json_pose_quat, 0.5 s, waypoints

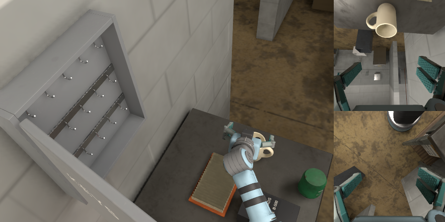R 553 -212 1126, 0 0 -100, 0 100 0, 120. L 504 342 1107, 65 -51 -57, 62 78 0, 120. Camera 8 651 1951, 63 -7 -77, -27 -95 -14
{"right": {"position": [0.553, -0.212, 1.126], "rotation": [0.001, 0.000, -1.000, 0.000], "gripper": 0.120}, "left": {"position": [0.504, 0.342, 1.107], "rotation": [0.439, 0.291, 0.836, -0.153], "gripper": 0.120}}

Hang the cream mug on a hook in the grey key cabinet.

{"right": {"position": [0.552, -0.212, 1.093]}, "left": {"position": [0.504, 0.343, 1.074]}}
